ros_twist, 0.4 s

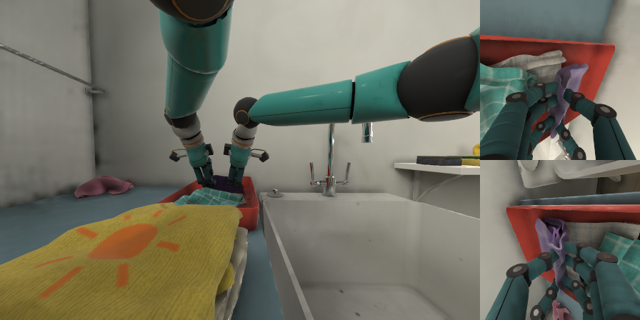R 721 -12 67, 61 14 -78, -79 10 -60, 2, tips 0 -8 145, 12 12 144, -12 9 146. L 729 67 67, 58 -22 -78, 80 -1 60, 3, tips 0 12 145, 12 -9 145, -12 -7 146. Base. Head -3 3. Camera 194 -5 157, 100 -5 -5, -5 -100 0

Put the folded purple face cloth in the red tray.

right_twist: {linear: {x: -0.007, y: 0.000, z: -0.009}, angular: {x: 0.00, y: 0.04, z: 0.00}}
right_gripper: {position: 0.000}
right_thumb: {thumb_x: 0.000, thumb_y: 0.000, thumb_z: 0.000}
right_index: {index_x: 0.000, index_y: 0.000, index_z: 0.000}
right_middle: {middle_x: 0.000, middle_y: 0.000, middle_z: 0.000}
left_twist: {linear: {x: -0.006, y: 0.000, z: -0.010}, angular: {x: 0.00, y: 0.03, z: 0.00}}
left_gripper: {position: 0.000}
left_thumb: {thumb_x: 0.000, thumb_y: 0.000, thumb_z: 0.000}
left_index: {index_x: 0.000, index_y: 0.000, index_z: 0.000}
left_middle: {middle_x: 0.000, middle_y: 0.000, middle_z: 0.000}
cmd_vel: {linear: {x: 0.000, y: 0.000}, angular: {z: 0.000}}
head: {pan: 0.00, tilt: 0.00}
